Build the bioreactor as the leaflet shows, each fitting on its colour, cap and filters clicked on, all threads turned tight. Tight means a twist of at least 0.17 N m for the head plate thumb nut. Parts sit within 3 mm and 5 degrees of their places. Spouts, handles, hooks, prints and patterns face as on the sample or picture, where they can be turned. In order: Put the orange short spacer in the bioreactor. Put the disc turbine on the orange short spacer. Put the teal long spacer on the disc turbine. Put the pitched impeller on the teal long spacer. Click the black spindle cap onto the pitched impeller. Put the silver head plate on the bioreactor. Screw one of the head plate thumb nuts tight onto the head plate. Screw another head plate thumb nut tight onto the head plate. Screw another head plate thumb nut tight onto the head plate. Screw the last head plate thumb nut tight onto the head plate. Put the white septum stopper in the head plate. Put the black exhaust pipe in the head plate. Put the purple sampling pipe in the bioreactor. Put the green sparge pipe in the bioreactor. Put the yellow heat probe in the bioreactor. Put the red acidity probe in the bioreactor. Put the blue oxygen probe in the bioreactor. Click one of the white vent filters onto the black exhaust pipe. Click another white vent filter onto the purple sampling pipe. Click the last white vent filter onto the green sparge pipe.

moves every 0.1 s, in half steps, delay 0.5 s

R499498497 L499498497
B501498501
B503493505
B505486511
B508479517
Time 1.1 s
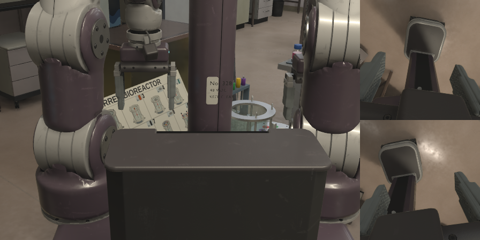C524 R570596470500600500600500500094e558498415 L482591470500600500600500500094e464498414

B511473521
L507500503 B515466526
B517460531
B520454536
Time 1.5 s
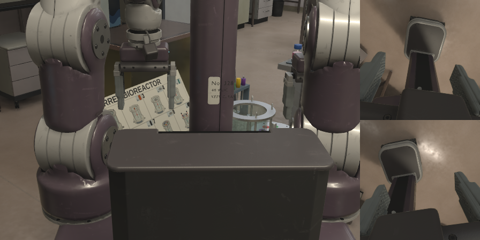C524 R571595471500600500600500501094e559498415 L482590470500600500600500501094e465498414

B522450540
B524445544
B525441546
B527437549
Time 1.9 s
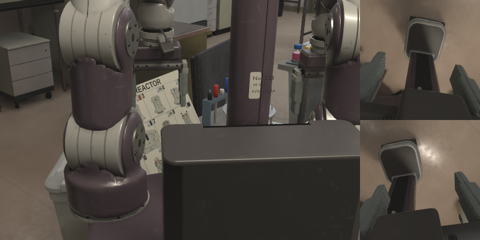C524 R577596480500600500600500508094e568498423 L489590474500600500600500508094e475498416

B529435551
R501500503 B530433553
B531432554
B531432555
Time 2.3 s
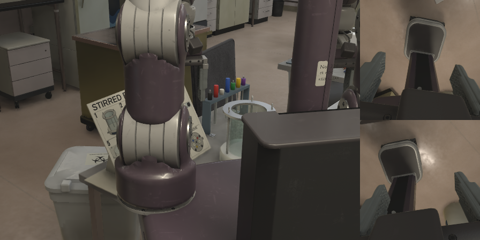C524 R587596498500600500598500520094e583498439 L500591481500600500598500520094e492498422

B531432554
B530432553
B530433552
B529436551
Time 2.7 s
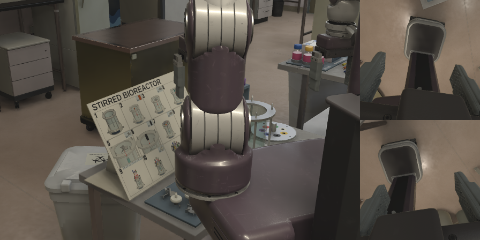C524 R597596522500600500594500534094e601498462 L514590492500600500594500534094e513498432

B527439548
B525443545
B523447542
B521452539
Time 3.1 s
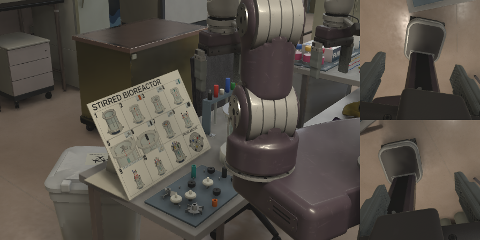C524 R602596548500600500587500548094e616498490 L525591506500600500587500549094e534498446

B519457534
B516462529
B513468524
B510475520
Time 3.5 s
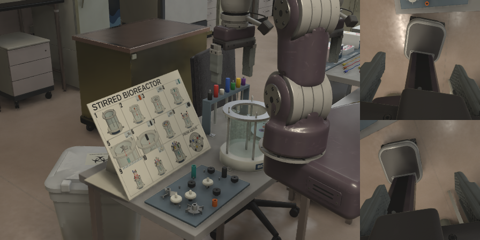C524 R604596572500600500580500560094e626498517 L533591519500600499580500560094e551498461

B507482515
B504489509
B503495503
B505493502
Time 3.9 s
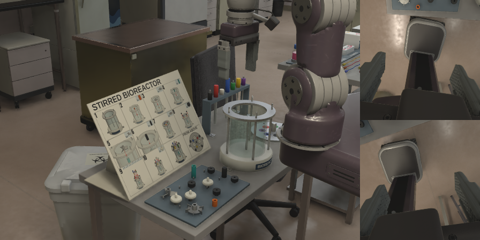C524 R603596588500600500574500567094e631498536 L538591529500600499574500567094e561498474

B512484504
B520472507
B527463509
B532455511
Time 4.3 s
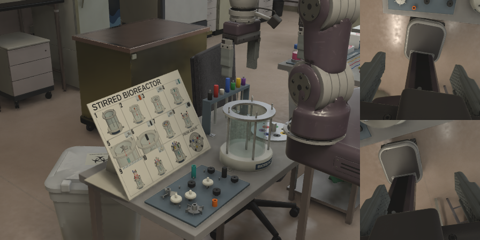C524 R602596595500600500571500570094e632498545 L539591533500600499571500570094e566498479

B537450512
B539447513
B538448513
B535452512
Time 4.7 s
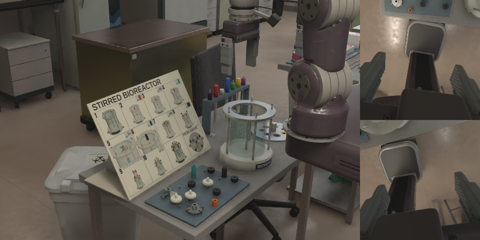C524 R602595602500600501570499571094e633498553 L540590539500600500570500571094e567498486

B531458511
B525466509
B518475506
L501498489 B510486503
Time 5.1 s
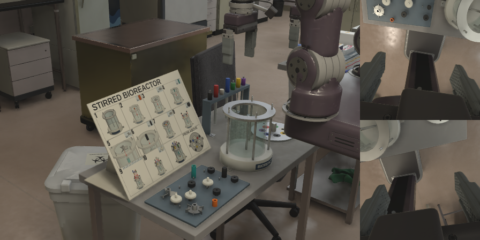C524 R602596629500600500568500574094e634498578 L542591564500600500568500574094e571498509

hold
hold
hold
hold
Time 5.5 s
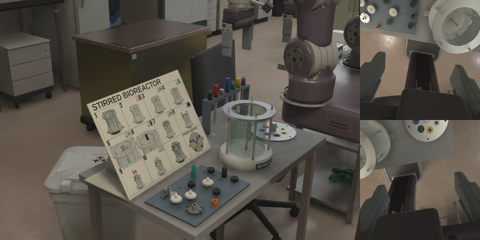C524 R601596650500600499566500575094e635498601 L543591583500600499565501576094e574498530

hold
R496504518500500500460 L498500490500500500460
R491510529500498500460 L490500469500500500460
R486536540500494500460 L480504438500500500460
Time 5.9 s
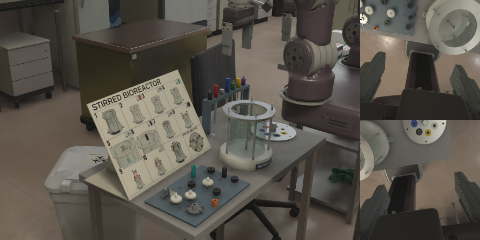C524 R601596651500600500565500576094e635498605 L543590583500600500565500576094e575498533

R482568545500492500484 L472510417500500500472
R484592541502490501500 L469522404
R490604533502490501500 L467534404
R494610524502488501500 L470550407
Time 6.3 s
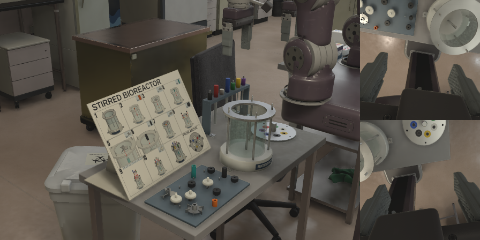C524 R601596653500600500565500576076e634499606 L543591583500600500565500576073e575498533

R494612517502486501500 L472562412
R496612514502486501500 L475574420
R498614510502486501500 L478584428
R497614507502486501500 L482590439497502503500
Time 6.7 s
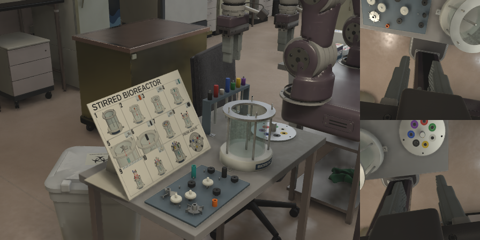C524 R597611662500600499560501580044e626504619 L537594566501600501565499576030e577497527

R498614505502486501500 L485596447
R498614504504486502500 L488600455
R499612502504488502500 L489604462
R500604500502490501500 L493606468
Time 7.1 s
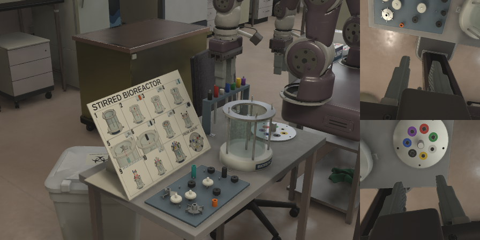C524 R596635666501600499553501585044e616515635 L531608549501600501565499576030e573498528

R500592500502492501500 L495606473
R501570498 L495608478501500503500
R501546498 L497608483
R501524498 L498608486
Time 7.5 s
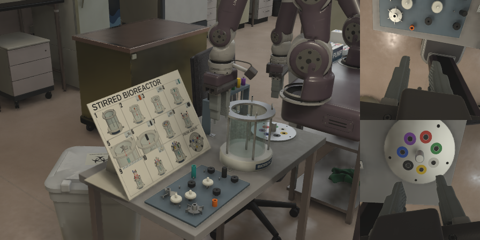C524 R596660667500600499544500590044e608533647 L528628539501600500566499575030e555505531

R503512497 L499606488
L500598491
L502586496
R500500500500498500500 L503564499
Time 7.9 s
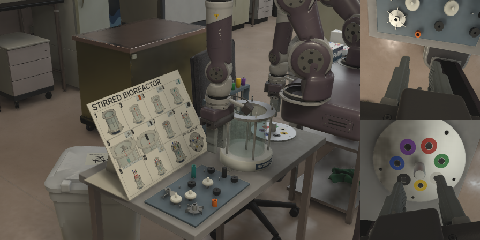C524 R596677667501600499540500592044e604550654 L526651534501600500566499575030e532521533

L503542499
L501524498
R503498499 L501512498
hold
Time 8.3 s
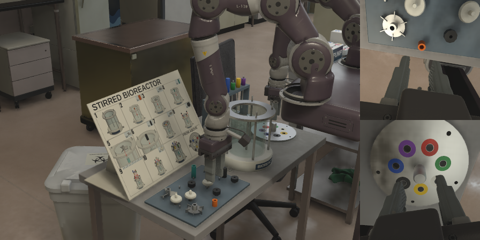C524 R596680667500600500540500592044e603553655 L526672532501600500566499575030e519543533

L502500501
hold
hold
hold
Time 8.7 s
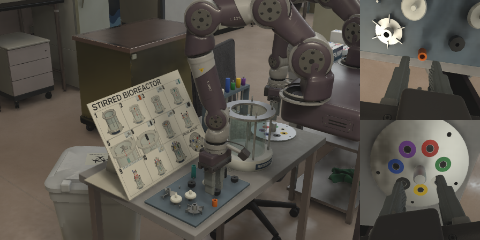C524 R595680667500600500539500592044e603554655 L526681532500600500566500575030e515554534

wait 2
R503496497 L502498496
hold
L503498499
hold
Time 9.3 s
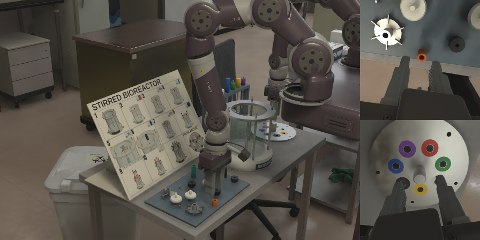C524 R596680667500600500539500592044e603554655 L526681533500600500566500575030e515555534

hold
L505508502
L509520504
L507534503
L504544502
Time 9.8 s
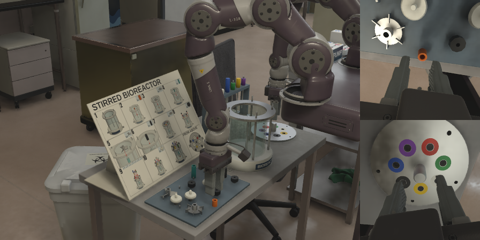C524 R596680667500600500539500592044e603553655 L526681532500600500566500575030e515555534

L503538499
L503526499
L501512498
hold
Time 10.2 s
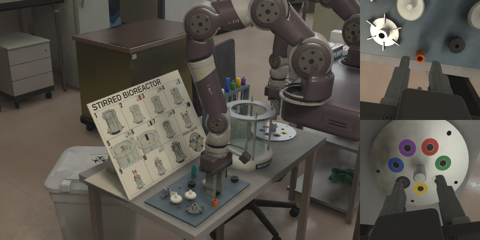C524 R596680667500600500539500592044e603553655 L527684533500600500566500575030e515557535

hold
L502498501500500500480
hold
hold
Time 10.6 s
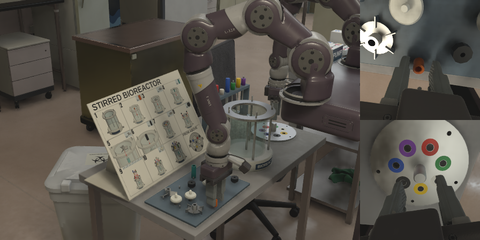C524 R596680667500600500539500592044e603553655 L527691533500600500566500575030e513565535

hold
hold
L501498498500500500494
hold
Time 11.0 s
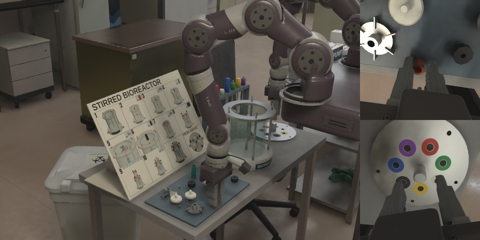C524 R596680667500600500539500592044e603553655 L527691533500600500566500575015e513566535

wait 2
L503484499
Re501500498 L503464499e498468504
L503436503
L505412509
L511398518
L516394532
L522398548
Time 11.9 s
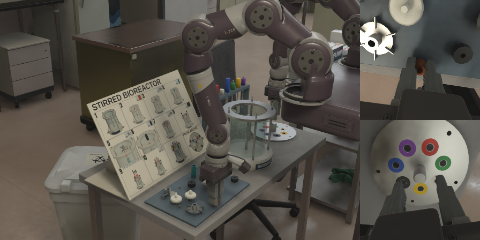C524 R596680667500600500539500592044e603553655 L527690533500600500566500575014e513565535

L528406559
L533418572
L535430582
L541442589
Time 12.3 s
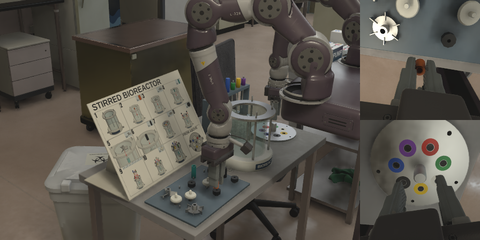C524 R596680667500600500539500592044e603553654 L528674535500600500566500575014e517548537

L543452594
L545462600e578472540
L543468603e577482533
R501498498 L544472606
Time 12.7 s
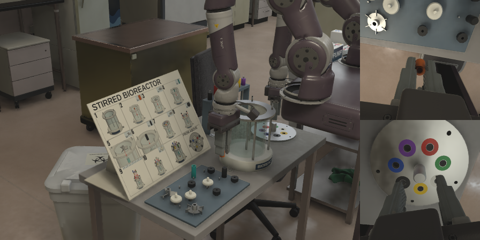C524 R596680667500600500539500592044e603553654 L533654547499600499566501575014e532527548

L549480604
L549488606
L549494606
L546498602
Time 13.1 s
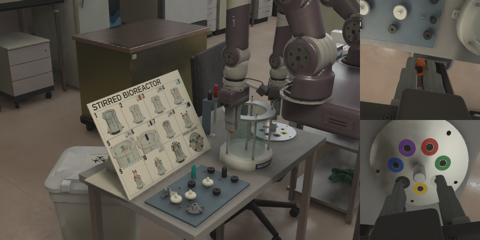C524 R596680667500600500539500592044e603553654 L541645566500600500566500575014e548518558

L544504592
L534516570
L523526546
L512522523
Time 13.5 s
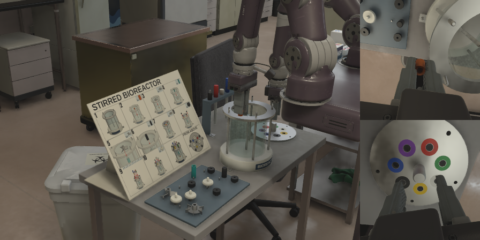C524 R596680667500600500539500592044e603553654 L550640587499600499566502575014e561518566

L504512506
L501504498
hold
hold
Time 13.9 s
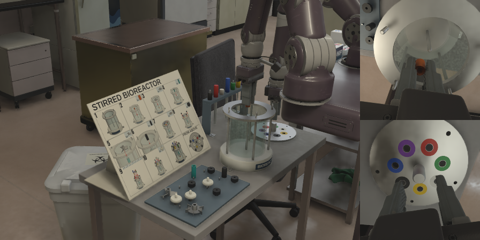C524 R596680667500600500539500592044e603553654 L559642606499600499566502575014e567523576

hold
hold
hold
hold
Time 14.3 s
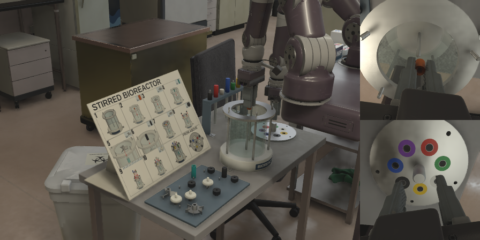C524 R596680667500600500539500592044e603553654 L560645609500600499566501575014e568526579

L499510493
L499520493
L501524494
L501524494
L501522494
L500516496
L501508498
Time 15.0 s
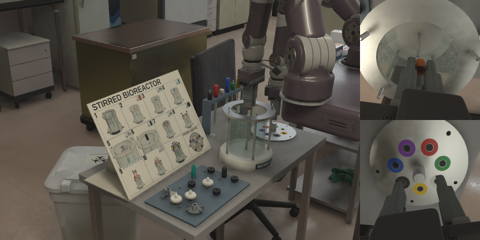C524 R596680667500600500539500592044e603553654 L560646609500600499566501575014e567526579

hold
hold
hold
L502508496
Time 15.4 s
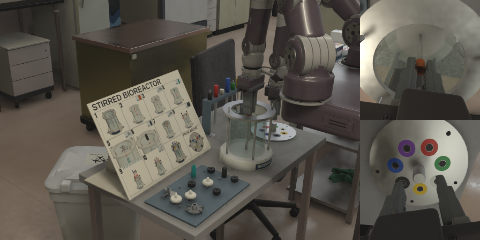C524 R596680667500600500539500592044e603553654 L560651608500600499566501575014e567530582

L502520496
L502536496
L502548496
L502550496
L502546496
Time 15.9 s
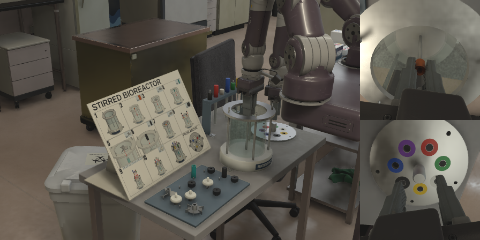C524 R596680667500600500539500592044e603553654 L560652609500600499566501575014e567531582

L502534496501498498504
L502522496
L500510496500500500500
hold
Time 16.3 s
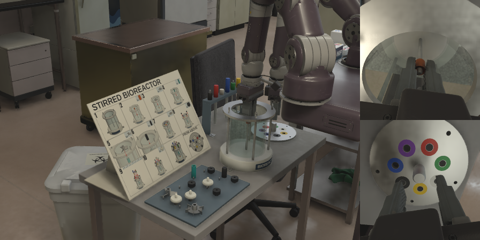C524 R596680667500600500539500592044e603553654 L560659609499600499566501575014e566536585

hold
hold
hold
hold
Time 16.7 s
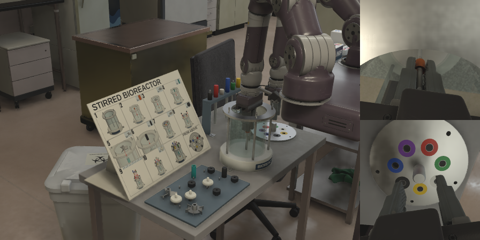C524 R596680667500600500539500592044e603553654 L560667609500600500565500576014e565543589

L502498496500500500510
L502498496500500500508
hold
hold
hold
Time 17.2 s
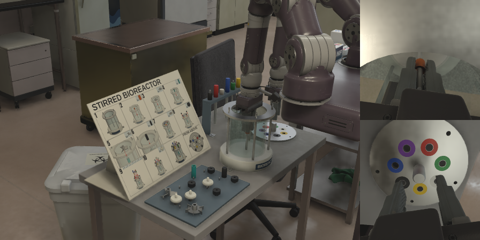C524 R596680667500600500539500592044e603553654 L560667609500600499566500575014e565543589

hold
hold
L499484497
L499464497
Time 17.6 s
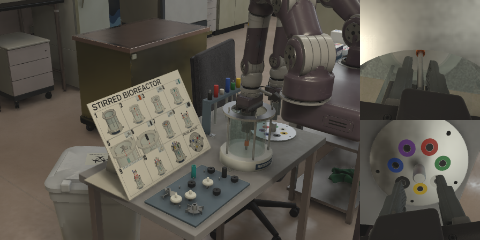C524 R596680667500600500539500592044e603553654 L560667608500600499566501575022e565543589

L501436498
L500416496
L497416492
L489430480500500500507
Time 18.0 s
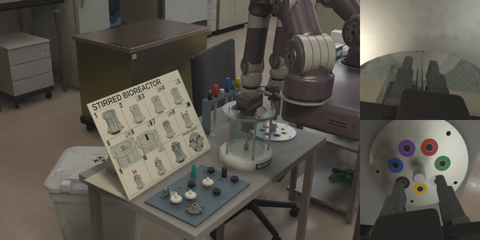C524 R596680667500600500539500592044e603553654 L560667608500600499566501575022e565543589

L474452451
L456470423
L445486404
L441494398
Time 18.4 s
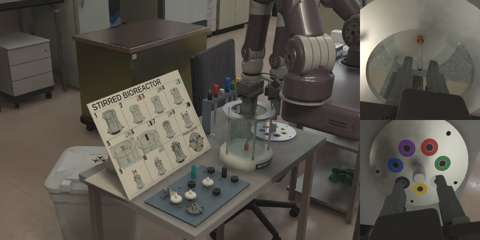C524 R596680667500600500539500592044e603553654 L560653608500600500566500575022e566533584

L442500397499498502500
L442504397
L442510397
L440512396
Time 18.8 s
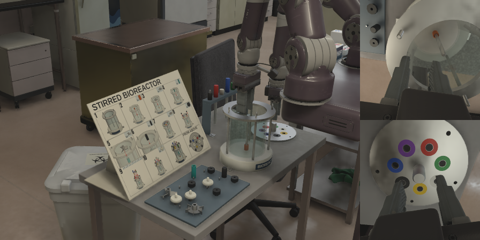C524 R596680667500600500539500592044e603553654 L553645597500600500566500575029e563523574

L442516397497498501500
L442518397e439516437
Re496500509 L443524397e442524430
L442530401e442530425
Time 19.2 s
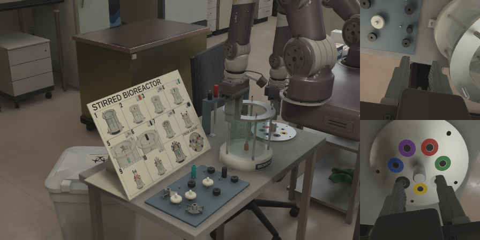C524 R596680667500600500539500592044e603553654 L541645577500600501565499576029e553520563

L442538405
L442544410500498500500
L448556417
L454570426
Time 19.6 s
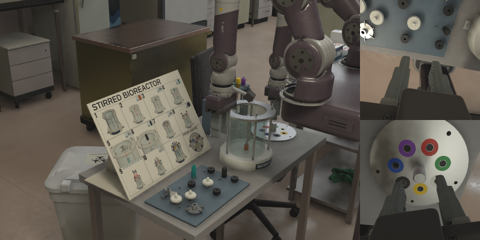C524 R596680667500600500539500592044e603553654 L529649556500600500564500577029e540522552

L463580441
L474582460
L484570477
L492552488
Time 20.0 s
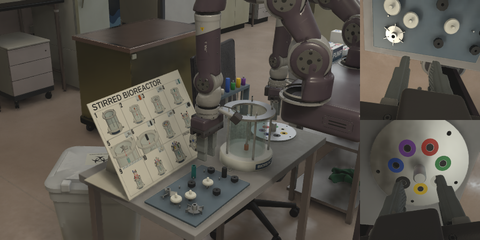C524 R596680667500600500539500592044e603553655 L519658537501600501564499577029e526530537

L495530496
L501514498
L500504500499500502500
hold
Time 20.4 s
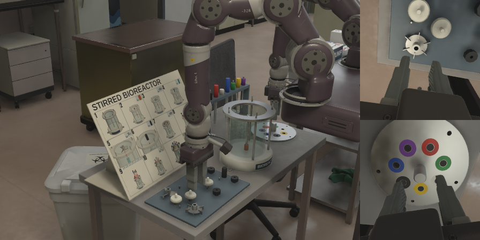C524 R596680667500600500539500592044e603553655 L512675527501600501564499577029e519547526

hold
hold
hold
hold
